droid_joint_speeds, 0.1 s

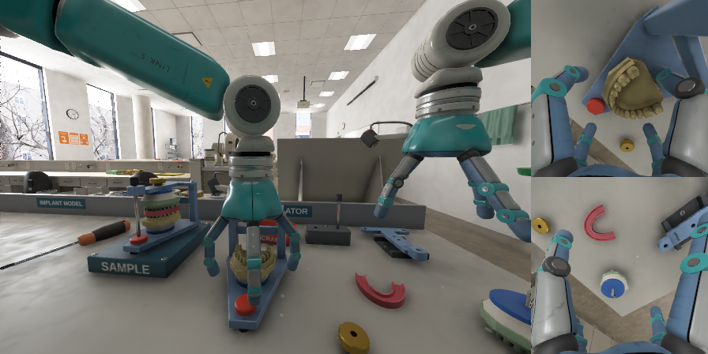R joints 96 75 -83 121 -75 82 -22, 394 -259 128, 0 0 -100, -7 -100 0, 126, tips 0 -73 123, 96 0 109, 0 72 123, -90 0 114. L joints 109 25 -99 93 -72 65 85, 411 -6 48, 0 -1 -100, 100 2 0, 96, tips 0 55 123, 54 0 123, 0 -54 123, -55 0 123. Torso joints 387. Base. Camera 170 -7 202, 99 -7 -11, -7 -100 0

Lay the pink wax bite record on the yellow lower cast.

[-0.03, -0.21, -0.07, -0.05, -0.10, -0.09, 0.49, 0.03, 0.000, 0.059, 0.000, 0.000, 0.000, 0.000, 0.000, -0.062, 0.001, -0.010, 0.000, -0.007, 0.28, 0.17, 0.04, 0.07, 0.30, 0.11, -0.12, 0.24, 0.000, 0.000, 0.000, 0.000, 0.000, 0.000, 0.000, 0.000, 0.000, 0.000, 0.000, 0.000, -0.001, 0.000, 0.000, 0.00]
